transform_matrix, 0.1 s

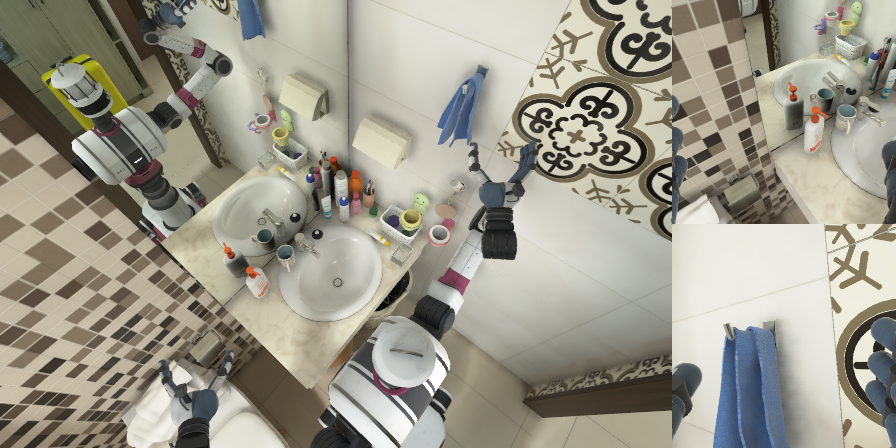R 168 -526 1636, 53 -72 44, -81 -59 -1, 110, tips 0 -65 145, 23 63 147, 0 63 147, -23 64 147. L 434 304 1412, 78 -48 -39, -56 -82 -12, 126, tips 0 76 145, 23 -74 147, 0 -74 147, -23 -74 147. Camera 71 167 2275, 36 -37 -86, -76 -65 -4
right matrix: -0.267 -0.807 0.527 0.168 0.354 -0.591 -0.725 -0.526 0.896 -0.007 0.444 1.636; gripper: 0.110; thumb: 0.000 -0.065 0.145; index: 0.023 0.063 0.147; middle: 0.000 0.063 0.147; ring: -0.023 0.064 0.147
left matrix: 0.264 -0.561 0.785 0.434 -0.319 -0.819 -0.478 0.304 0.910 -0.124 -0.395 1.412; gripper: 0.126; thumb: 0.000 0.076 0.145; index: 0.023 -0.074 0.147; middle: 0.000 -0.074 0.147; ring: -0.023 -0.074 0.147

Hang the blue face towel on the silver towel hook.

right matrix: -0.307 -0.758 0.576 0.162 0.352 -0.653 -0.671 -0.506 0.884 -0.003 0.467 1.639; gripper: 0.111; index: 0.023 0.064 0.147; middle: 0.000 0.064 0.147
